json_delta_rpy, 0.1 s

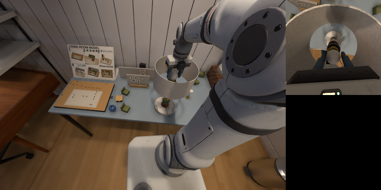R 425 -49 344, 1 0 -100, 12 -99 0, 51. Base. Camera -3 146 752, 60 -3 -80, -6 -100 0

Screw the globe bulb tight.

{"arm": {"position": {"x": -0.4, "y": 0.1, "z": -0.2}, "rotation": {"roll": 0.0, "pitch": 0.0, "yaw": 0.9}, "grip": 0.50}}
